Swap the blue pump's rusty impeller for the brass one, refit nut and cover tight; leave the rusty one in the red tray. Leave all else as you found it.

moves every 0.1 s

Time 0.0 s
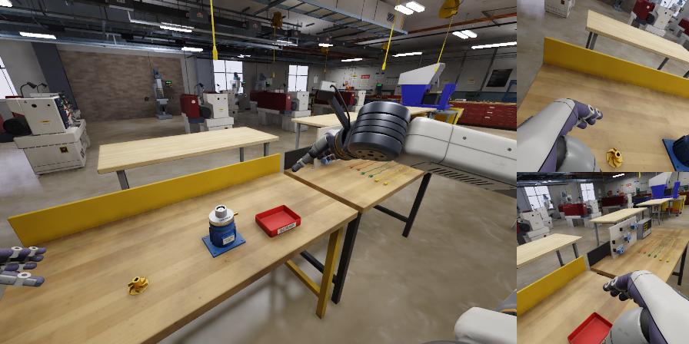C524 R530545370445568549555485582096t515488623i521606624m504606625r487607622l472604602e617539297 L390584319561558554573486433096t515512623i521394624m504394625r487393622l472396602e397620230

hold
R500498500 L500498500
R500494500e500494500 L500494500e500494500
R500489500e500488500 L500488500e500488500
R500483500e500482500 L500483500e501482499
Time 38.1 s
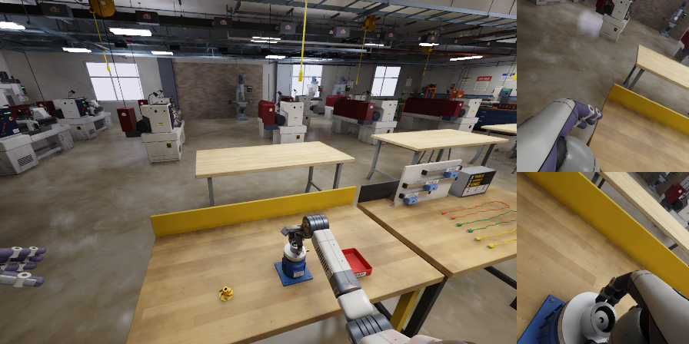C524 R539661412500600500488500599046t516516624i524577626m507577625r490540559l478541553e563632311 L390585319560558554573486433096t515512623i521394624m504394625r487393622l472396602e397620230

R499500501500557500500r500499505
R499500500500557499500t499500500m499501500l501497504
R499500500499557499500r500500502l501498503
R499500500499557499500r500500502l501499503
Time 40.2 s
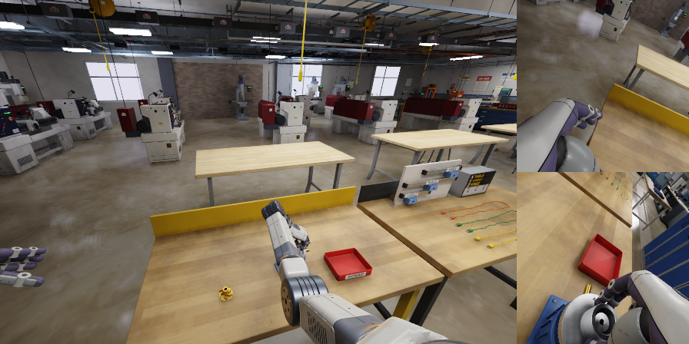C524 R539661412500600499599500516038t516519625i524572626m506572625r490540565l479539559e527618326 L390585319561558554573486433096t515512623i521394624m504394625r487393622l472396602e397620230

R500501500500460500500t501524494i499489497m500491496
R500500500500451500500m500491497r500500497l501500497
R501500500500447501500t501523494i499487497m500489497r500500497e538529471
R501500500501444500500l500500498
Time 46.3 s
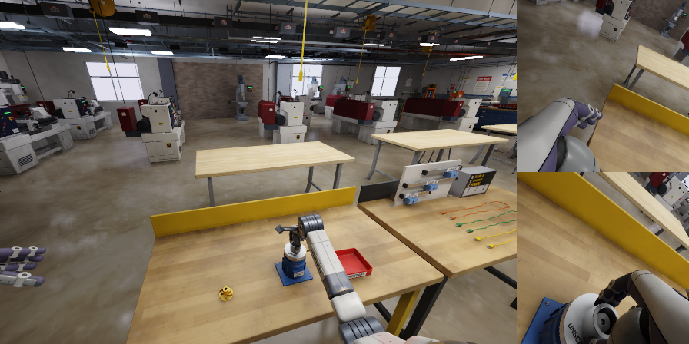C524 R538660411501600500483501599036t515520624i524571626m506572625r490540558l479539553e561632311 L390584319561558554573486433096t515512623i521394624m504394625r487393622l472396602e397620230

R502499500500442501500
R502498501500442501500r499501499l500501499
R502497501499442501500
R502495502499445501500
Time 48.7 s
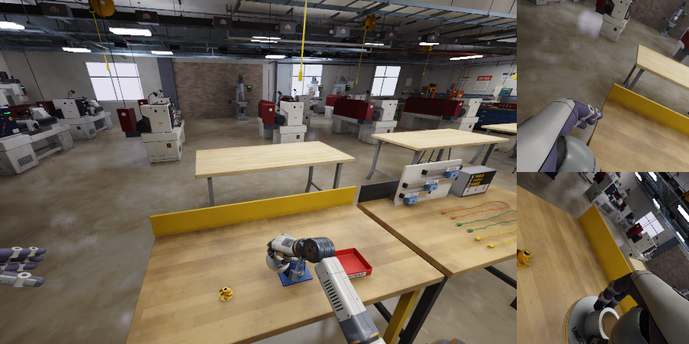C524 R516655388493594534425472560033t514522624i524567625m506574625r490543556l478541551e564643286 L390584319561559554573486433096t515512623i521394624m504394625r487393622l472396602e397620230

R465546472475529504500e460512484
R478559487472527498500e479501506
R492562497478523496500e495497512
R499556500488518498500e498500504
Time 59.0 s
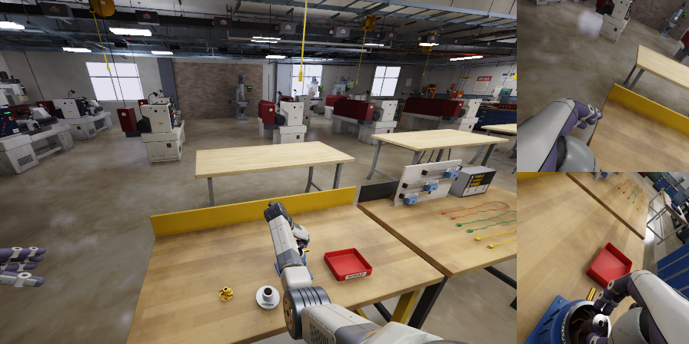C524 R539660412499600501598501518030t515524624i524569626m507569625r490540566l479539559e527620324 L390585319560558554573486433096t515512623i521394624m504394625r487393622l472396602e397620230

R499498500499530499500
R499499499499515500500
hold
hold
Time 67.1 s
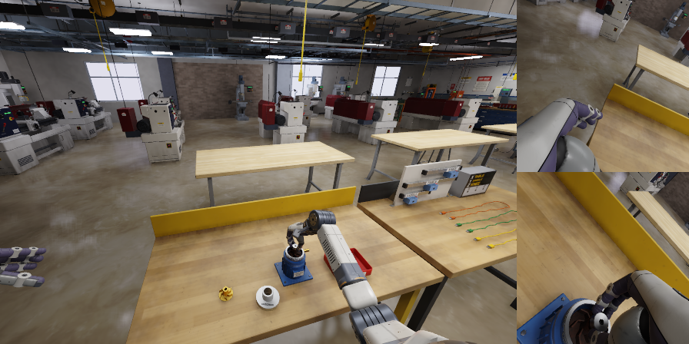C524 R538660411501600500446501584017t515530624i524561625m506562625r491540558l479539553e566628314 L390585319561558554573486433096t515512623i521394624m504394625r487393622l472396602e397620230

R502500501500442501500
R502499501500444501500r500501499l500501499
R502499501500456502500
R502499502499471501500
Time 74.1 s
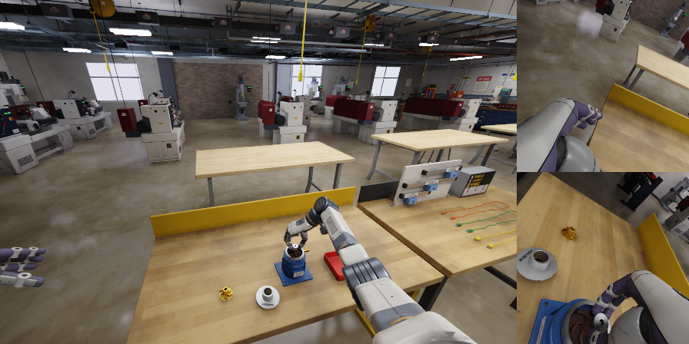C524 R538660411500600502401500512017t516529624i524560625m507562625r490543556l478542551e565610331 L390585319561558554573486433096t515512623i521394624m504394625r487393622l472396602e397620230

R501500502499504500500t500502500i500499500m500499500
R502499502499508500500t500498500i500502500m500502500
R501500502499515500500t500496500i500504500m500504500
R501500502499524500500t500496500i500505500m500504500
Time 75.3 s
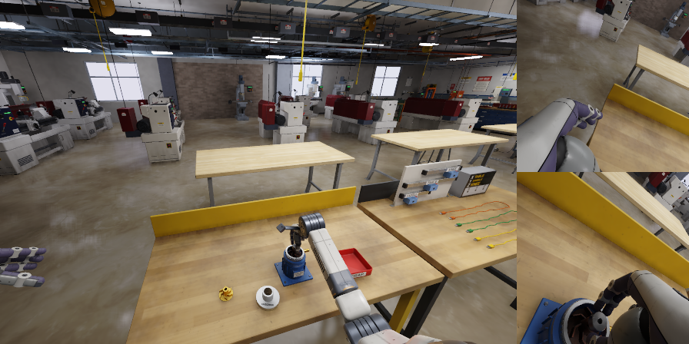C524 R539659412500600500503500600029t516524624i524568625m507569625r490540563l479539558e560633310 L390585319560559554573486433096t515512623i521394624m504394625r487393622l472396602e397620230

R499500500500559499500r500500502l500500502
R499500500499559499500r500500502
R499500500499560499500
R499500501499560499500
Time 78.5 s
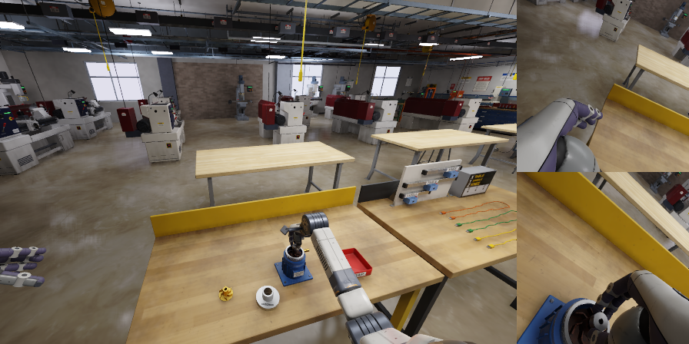C524 R538659411501600500467501595017t516530624i524562625m506562625r491541557l479541552e565630312 L390584319561558554573486433096t515512623i521394624m504394625r487393622l472396602e397620230

R501500501500442501500
R501500501499441501500
R501500501499443501500r500502499
R501500501499453502500
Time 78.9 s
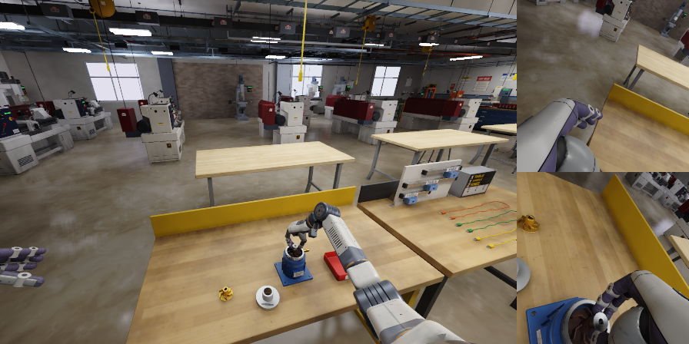C524 R538659412502600500410501543016t516530624i524562625m506562625r490542556l478542551e570617324 L390584319560558554573486433096t515512623i521394624m504394625r487393622l472396602e397620230

R501500501499468502500
R501500501499483501500
hold
hold
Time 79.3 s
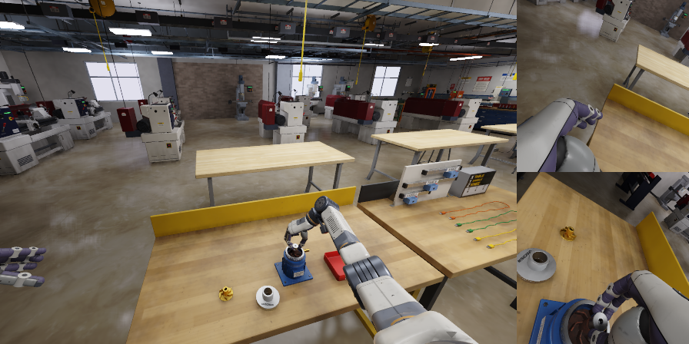C524 R539659412500600500401500513016t516530624i524562625m506561625r490543556l478542551e566609332 L390585319561558554573486433096t515512623i521394624m504394625r487393622l472396602e397620230

hold
R501500501500502500500t499509497i499495498m500495498
R500500501500505500500t500502500i500499500m500499500
R501500501500512500500t500498500i500502500m500502500
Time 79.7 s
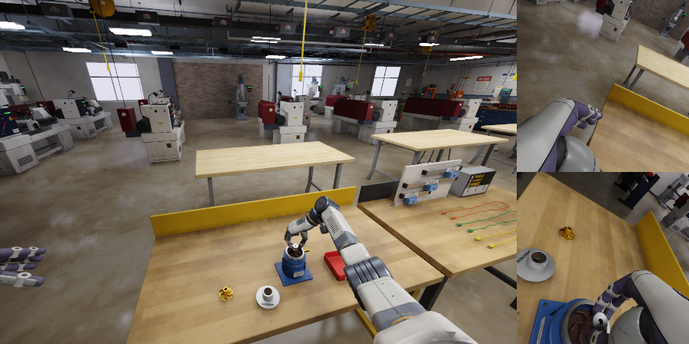C524 R539659412500600501401500515017t516530624i524562625m506562625r490543556l478542551e566610331 L390585319561558554573486433096t515512623i521394624m504394625r487393622l472396602e397620230

R501500501500520500500t500497500i500504500m500504500
R501500500500531500500t500495500i500506500m500507500r500499501l500499501e511526475
R500500500499541500500i499506500m500506500r500499502l500500503
R500501499500550500500t499498500i500504500m500503500r500498506l500499504
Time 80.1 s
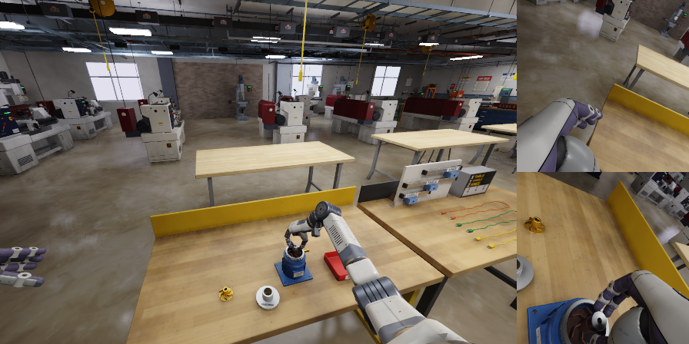C524 R539659412500600500415500553029t516524624i524568626m506568626r490542557l478541552e570619322 L390585319561558554573486433096t515512623i521394624m504394625r487393622l472396602e397620230

R499500499500556500500i500501500r500499504e498531468
R499500499500558500500r500499507l501498504
R499500501500559500500t500501500r500499505
R499500501500560500500l501499503
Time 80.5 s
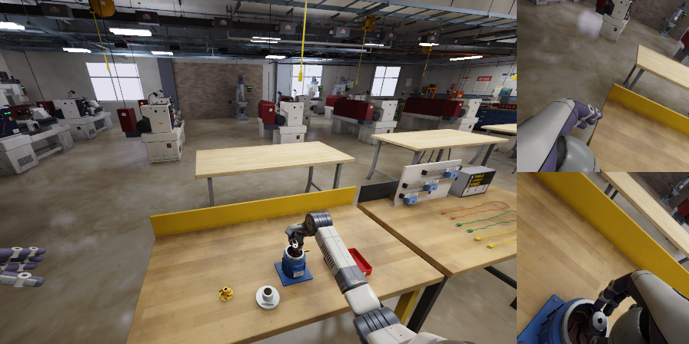C524 R539659412500600500476500597030t515524624i524569626m506569626r490540564l479539557e567630312 L390585319561558554573486433096t515512623i521394624m504394625r487393622l472396602e397620230

R499500501500560500500
R499500500500560499500l500500502
R499501500499560499500
R499500500499560499500
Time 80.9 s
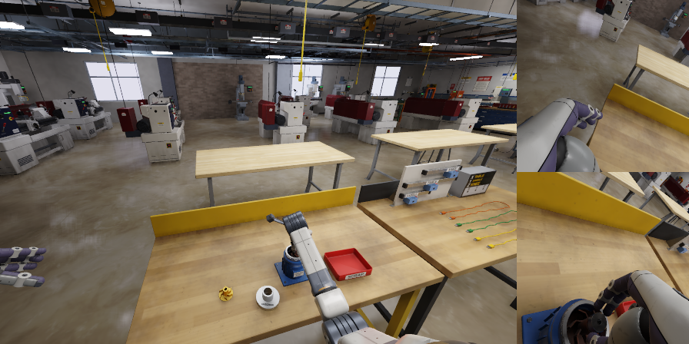C524 R539659412499600500555500584029t515525624i524569626m506569626r490540566l479539559e548632313 L390585319560559554573486433096t515512623i521394624m504394625r487393622l472396602e397620230

R499500501499560499500
R498500500499559499500
R498500500499557499500
R499499499499544499500
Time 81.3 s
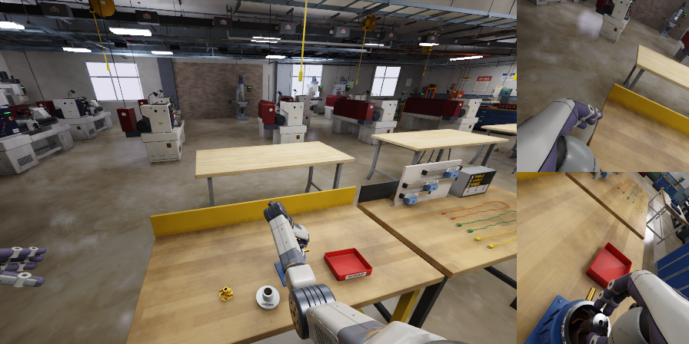C524 R539659412499600501598501518029t515525624i524569626m506569626r490540566l479539560e530620325 L390585319560559554573486433096t515512623i521394624m504394625r487393622l472396602e398620230

R499499499499529499500
R500499499499515500500
hold
hold
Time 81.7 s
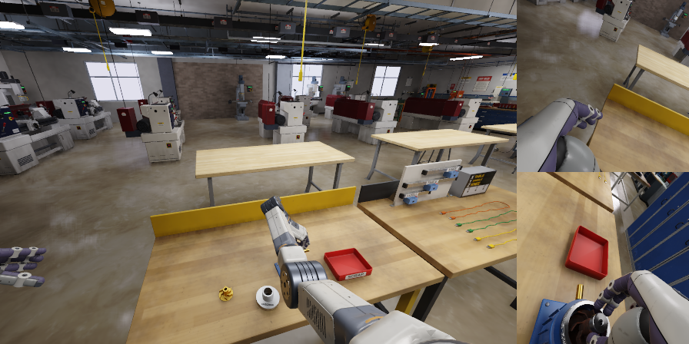C524 R539659412500600500599500490029t515525624i524569626m506569626r490540566l479539560e527611332 L390585319560558554573486433096t515512623i521394624m504394625r487393622l472396602e397620230

hold
hold
Rt500505500i500494500m500494500
R500500500500499500500
Rt500505500i500494500m500494500
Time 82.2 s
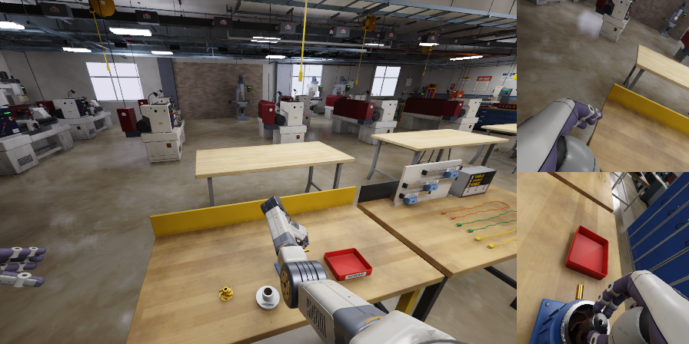C524 R539659412500600500600500491021t515528625i524564626m506564626r490540566l479539560e527611331 L390585319561558554573486433096t515512623i521394624m504394625r487393622l472396602e397620230

R500500500500498500500t500500499i500494500m500494500
R500500500500496500500t500499500i500494500m500494500
R500501500500493500500i500496500m500500499
R499501500500487500500t501509499i499498499m500497498l500500499
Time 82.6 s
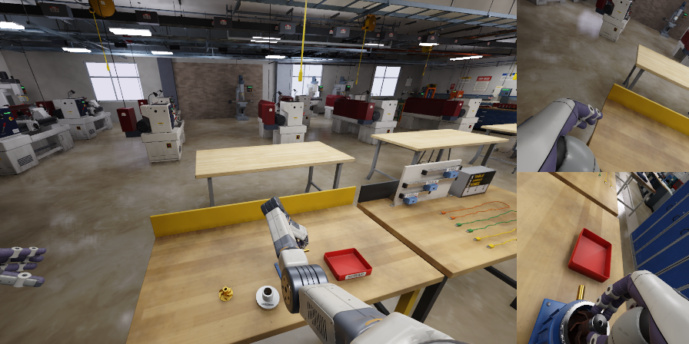C524 R539659412500600500600500498020t515526625i524560626m506561626r490540566l479539560e527613330 L390585319560558554573486433096t515512623i521394624m504394625r487393622l472396602e397620230

R499501500500479500500t501516496i499496498m500495497r500500497l501500497
R499500500500468500500t501518495i498494497m500493497
R500500500500458500500t500513497i499494498m500494498r500500497
R500500500500449500500r500500497l501500498
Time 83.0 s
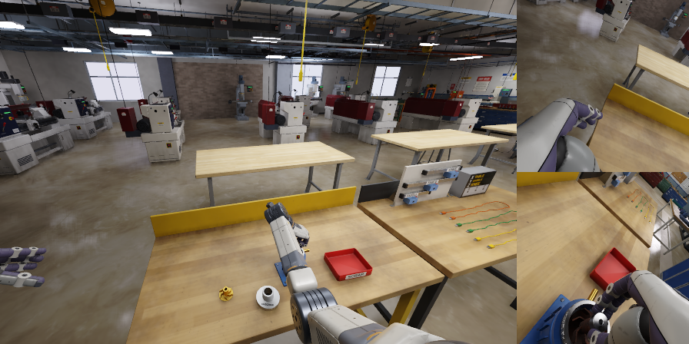C524 R539659412500600500590500544017t516529624i524561626m506562625r490540563l479539557e533624322 L390585319561558554573486433096t515512623i521394624m504394625r487393622l472396602e398620230

R501500500500445500500t500511497l500500498e542528471
R501500500500443500500t500512496m500493497r500500497l500500498
R501500500500442500500t500514495i498492497r500500497l500500498
R501500500500442500500t500516495i498491497m500492497l500501498
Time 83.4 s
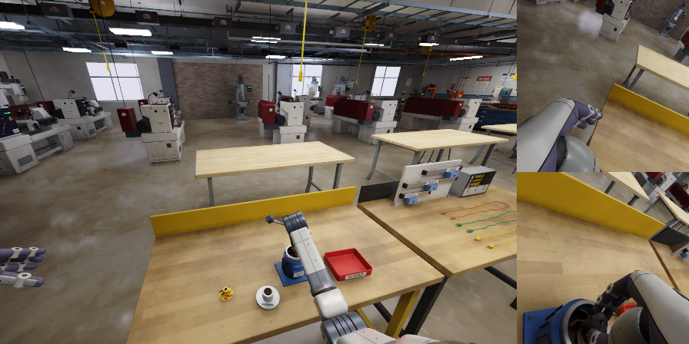C524 R538659412501600499532500595017t516529624i524561625m506561625r490540559l479539554e550633312 L390585319561558554573486433096t515512623i521394624m504394625r487393622l472396602e397620230

R501500500500441501500t500517495r500501498l500501498
R501500500500442501500l500501498
R501500500500442501500r499501498
R501500500500441501500
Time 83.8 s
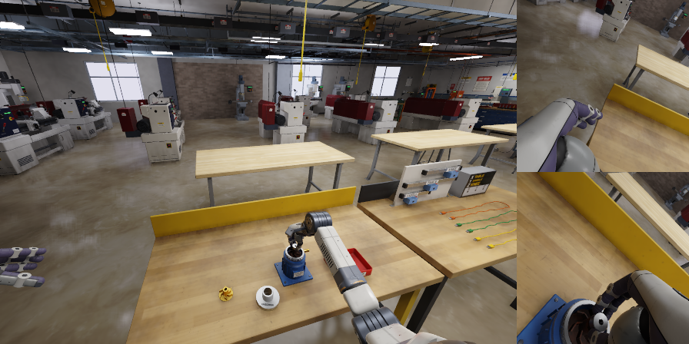C524 R538659412501600500454500589017t516530624i524561625m506561626r490541557l478541552e567629313 L390585319561558554573486433096t515512623i521394624m504394625r487393622l472396602e397620230

R501500500499443501500
R502500501499442501500r500502499l500501499
R502500501499445501500
R502499501500457501500
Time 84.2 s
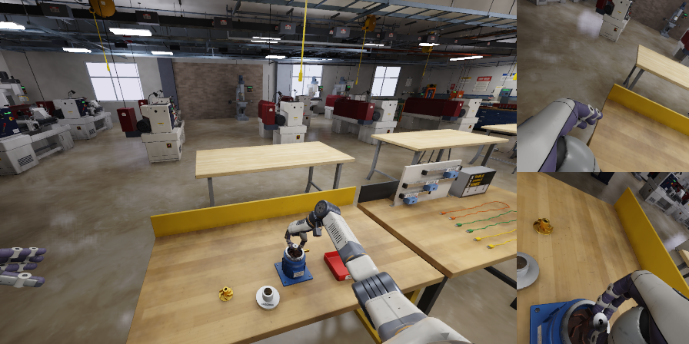C524 R538659412501600501405500532017t516529624i524561625m506561625r490542556l478542551e570616325 L390585319560558554573486433096t515512623i521394624m504394625r487393622l472396602e397620230

R501500501500472501500
R501500501499485501500
hold
hold
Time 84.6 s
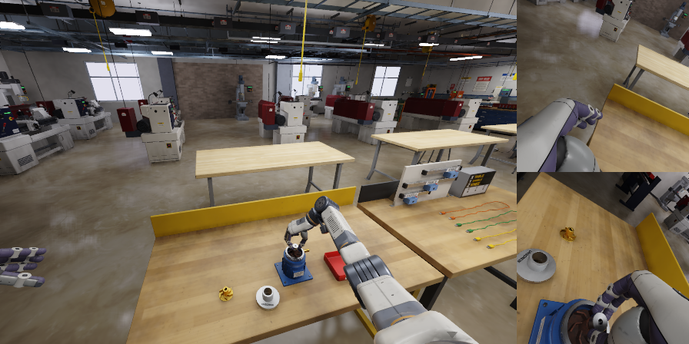C524 R538659412499600501401499513017t516529624i524561626m506561625r490543556l478542551e566609332 L390585319561558554573486433096t515512623i521394624m504394625r487393622l472396602e397620230

hold
R501500500500503499500t499508498i499495499m500496499
R501500501500506499500t500501500i500500501m500499500
R501500501500512500500t500498500i500502500m500502500
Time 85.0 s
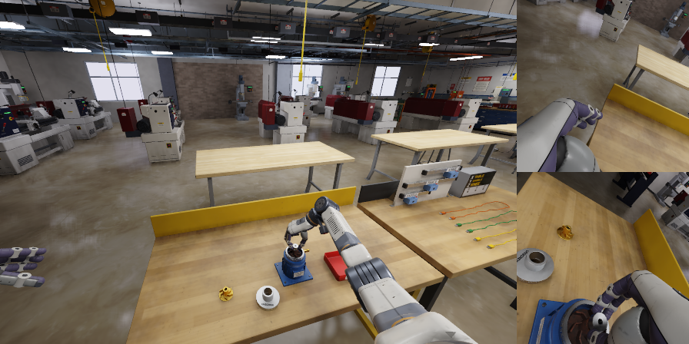C524 R539659412500600501402500518019t516528624i524563626m506562626r490543556l478542551e567610330 L390585319561558554573486433096t515512623i521394624m504394625r487393622l472396602e398620230

R501500500499519500500t500496500i500504500m500504500
R501501500499531500500t500495500i500507499m500508499r500499502l500499501e511526475
R501501500500541500500t499496500i500507499m500506499r500497503l501497503
R500500499500550500500t499499500i500503500r500498506l501498505
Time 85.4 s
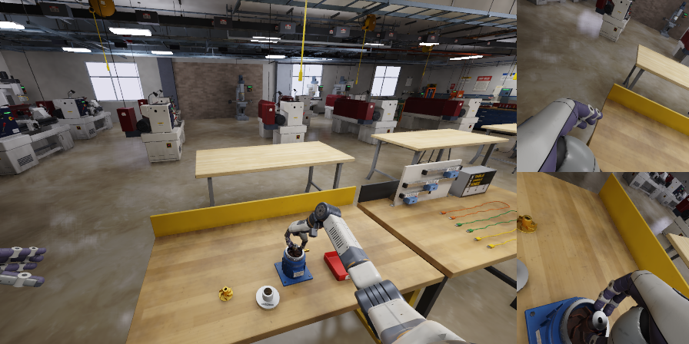C524 R539659412501600500420501560031t516524624i524569625m506569625r490540558l478539553e571619322 L390585319561558554573486433096t515512623i521394624m504394625r487393622l472396602e397620230

R499499499500555500500r500499504e499529469
R499500500500558500500i500499500r500500503l500500502
R499500501501560500500m500499500r500500502l500501503
R499500501501560500500r500500502
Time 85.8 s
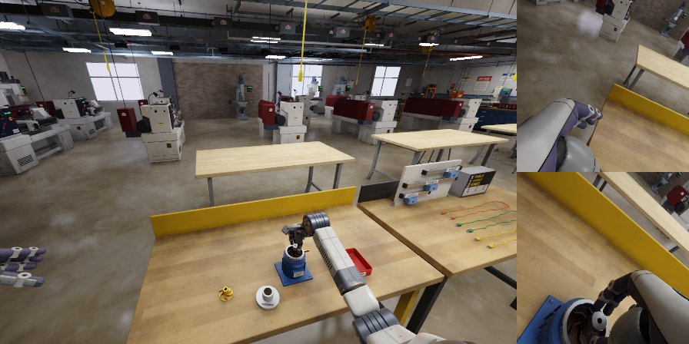C524 R539659412500600500486500599030t515524624i524569625m506569625r490540563l478540557e568629312 L390585319560558554573486433096t515512623i521394624m504394625r487393622l472396602e397620230

R499500500500560500500r500500502
R499500500499560500500r500500502l500500501
R499500500499560499500r500500502
R498501501499560499500r500500502l500499501
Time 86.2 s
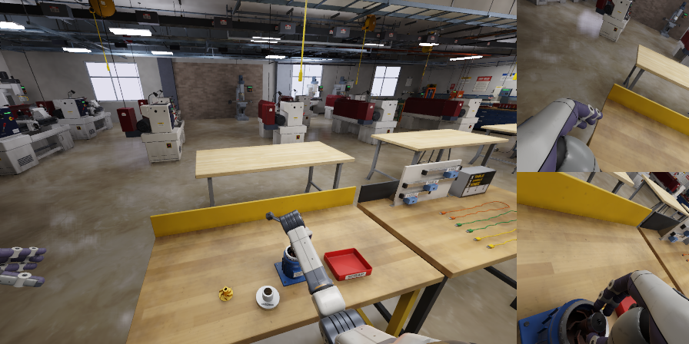C524 R539659412499600500563500577029t515524624i524569625m506568625r490540565l478540558e549632313 L390585319560559554573486433096t515512623i521394624m504394625r487393622l472396602e397620230

R498500501499560499500
R498500500499560499500
R499499500499557499500l501500501
R499499499499544499500
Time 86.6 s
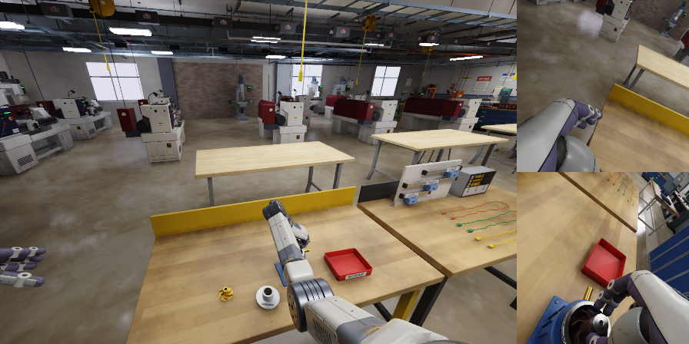C524 R539659412500600501600500509029t515524624i524569625m506568625r490540566l479539560e531620325 L390585319560559554573486433096t515512623i521394624m504394625r487393622l472396602e398620230

R499499499499530500500
R500500499499515500500
hold
hold
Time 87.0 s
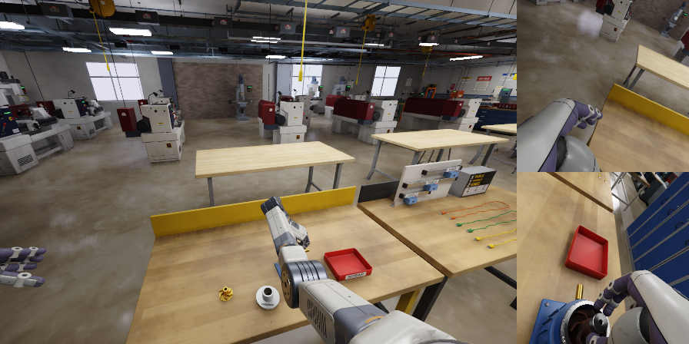C524 R539659412500600500600500490029t515524624i524569625m506568625r490540566l479539560e527611332 L390585319560558554573486433096t515512623i521394624m504394625r487393622l472396602e397620230

hold
R499500500t500505500i500495500m500496500
R499500500500499500500
Rt500505500i500495500m500496500
R500500500500498500500t500502500i500495500m500496500
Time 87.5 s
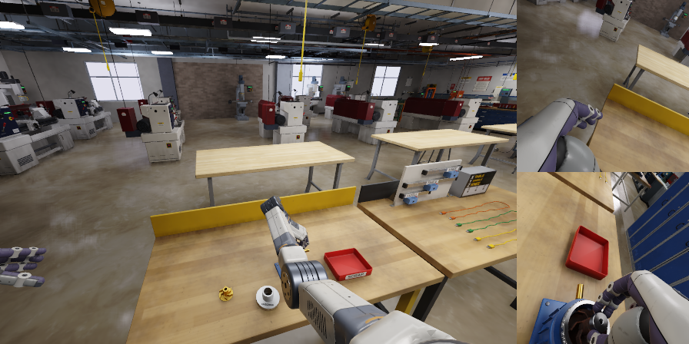C524 R539659412500600500600500491021t515528625i524564625m506565625r490540566l479539560e527611331 L390585319561558554573486433096t515512623i521394624m504394625r487393622l472396602e397620230

R501500500500496500500t500499500i500495500m500496500
R500500500500493500500i500496500m500501500
R500500500500487500500t500508498i499498499m500499499r500500499l500500499
R499500500500479500500t501516496i499496498m500496498r500500497l500500497
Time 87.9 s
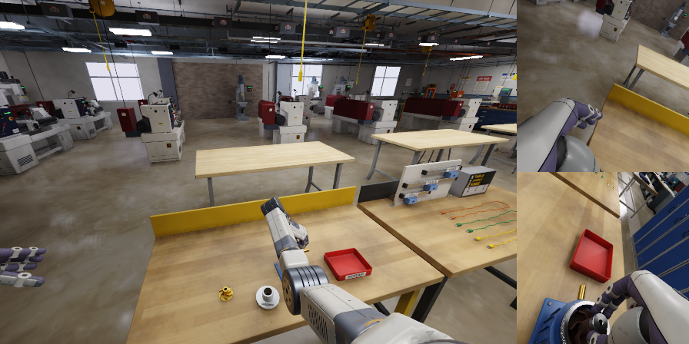C524 R539659412500600500600500501020t516527625i524561626m506564625r490540566l479539560e528615329 L390585319561558554573486433096t515512623i521394624m504394625r487393622l472396602e397620230

R500501500500468500500t500512497i499497498m500496498
R501500499500458500500t500511497i499495498m500496498r500500497l501500497
R501500499500450500500t499512496m500494498r500500497l501501497e536534469
R502500499500445500500t499514496i499494498r500500497
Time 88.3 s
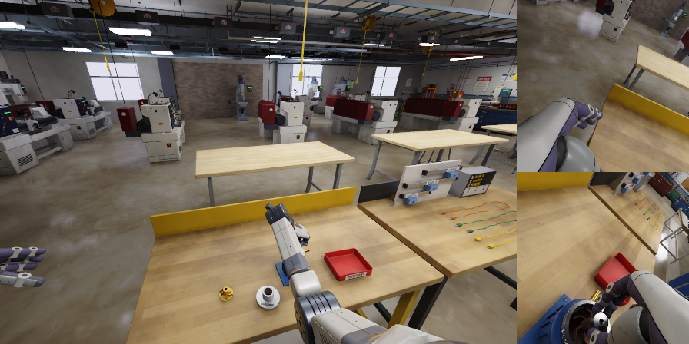C524 R539659412500600499586500552017t517530624i524562625m506563624r490540562l479539556e537627319 L390585319561558554573486433096t515512623i521394624m504394625r487393622l472396602e398620230

R502500500500442500500t499515496i499493498m499493498r500500497l500500498
R502500500500441500500t499516495i499492498r500500497l500500498
R502500500501442501500l500500498
R502500500500442501500m500493497r500501498l500501498
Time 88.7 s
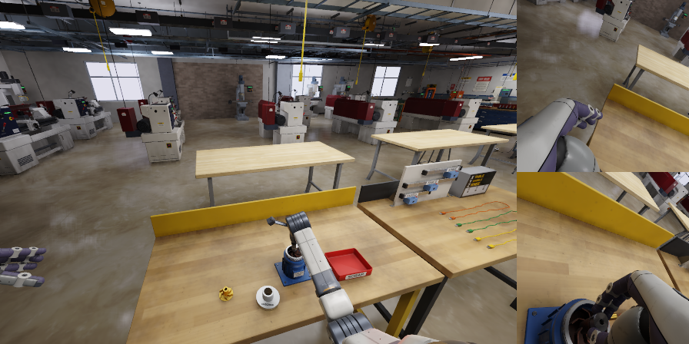C524 R538659412501600499523500597016t517531624i524561625m505563625r490540559l479540553e556633311 L390585319561558554573486433096t515512623i521394624m504394625r487393622l472396602e398620230

R502500501500442501500
R502500501500442501500
R502500501500442501500t498516495r499501499l500501499
R502500501500442501500
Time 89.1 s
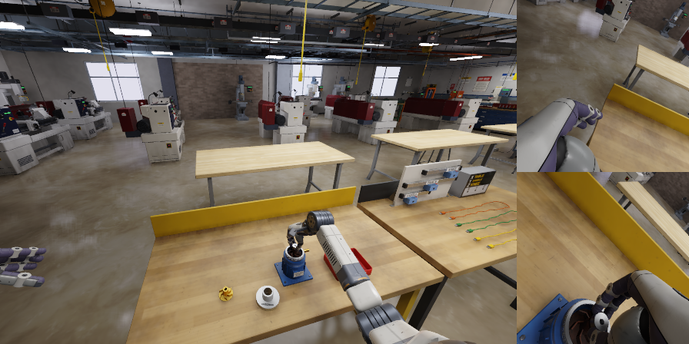C524 R538659411501600500446501584016t517531624i524561625m506563625r490541557l479541552e571626315 L390585319561558554573486433096t515512623i521394624m504394625r487393622l472396602e397620230

R502500502500442501500
R502500502500444502500i498494498r500501499
R502499502500456502500
R501499502500471501500
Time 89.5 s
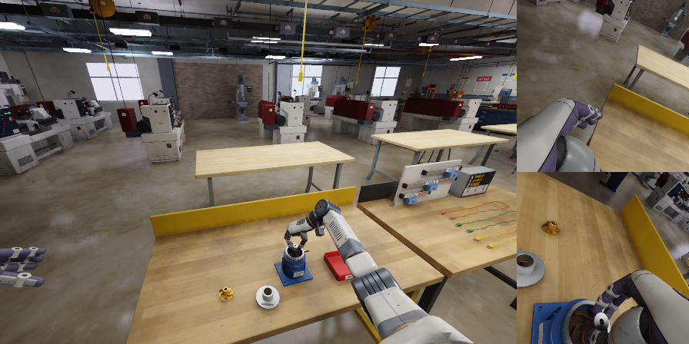C524 R538659411500600501404500527017t517531624i524561625m506563625r490542556l478542551e569613328 L390585319560558554573486433096t515512623i521394624m504394625r487393622l472396602e397620230

R501500502499485500500
hold
Rt497515495i499492497r500501499
hold
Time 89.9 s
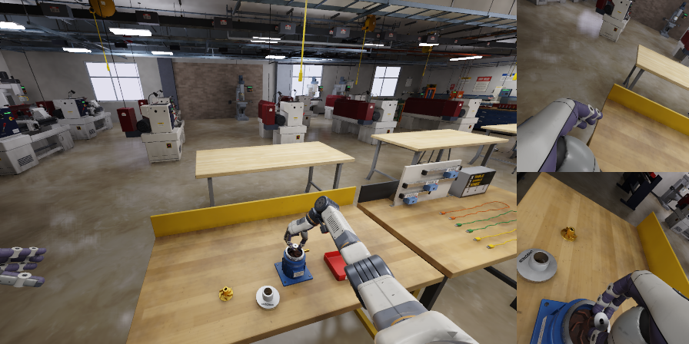C524 R539659411500600500401500513017t516531624i524561625m506563625r490542556l478542551e567609332 L390585319561558554573486433096t515512623i521394624m504394625r487393622l472396602e397620230

hold
R500500502500502500500t499508498i499497499m500496499
R500499502500506500500t501500500i499500500m500499500r500499500
R500499502500513500500t500498500i500503500m500502500
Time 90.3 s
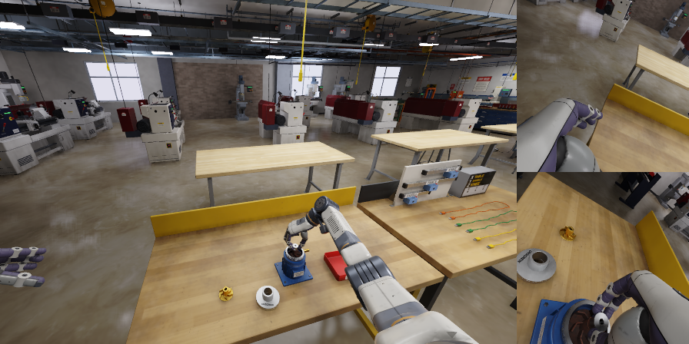C524 R538659411500600500401500516018t516529624i524562625m506563625r490543556l478542551e567610331 L390585319561558554573486433096t515512623i521394624m504394625r487393622l472396602e397620230

R501500502500520500500t500496500i500504500m500504500
R501501501500531500500i500504500m500504500
R500500500500541501500m500502500e512529470
R500500499500550501500i500503500m500501500r500500502l500499501
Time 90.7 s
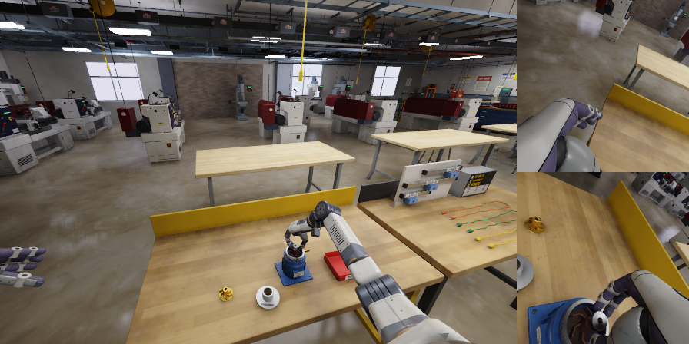C525 R539659411501600500415501553026t516526624i524566625m506567625r490542556l478542551e572618322 L390585319561558554573486433096t515512623i521394624m504394625r487393622l472396602e397620230

R500500500500556500500t499499500m500501500r500499506l500499504
R499500500500559500500r500499505l500499503e487527475
R499500501500559500500l501499505
R499500501500559500500r500500502l500500503
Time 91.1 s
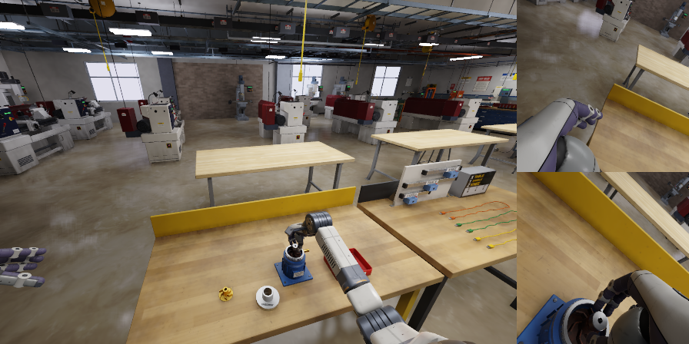C524 R539659412500600499477500597028t516525624i524568625m506568625r490541561l478540555e568629312 L390585319560558554573486433096t515512623i521394624m504394625r487393622l472396602e397620230

R499500501500560499500r500500502l500500503
R499500500500561499500r500500502l500500502
R499500500500560499500r500500502
R499500500499559499500r500500502
